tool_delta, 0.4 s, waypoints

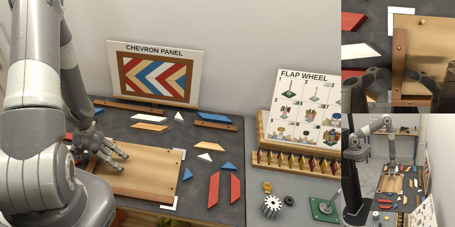R -284 916 691, 2 100 0, 98 -2 -18, 39, tips 0 -33 158, 30 124 158, 0 30 161, -30 122 160. Base. Camera 1794, 2 69 73, 100 -3 0

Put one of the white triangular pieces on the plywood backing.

R506523473500500495499t500500500i500501500m500500500r500503497 B500500500
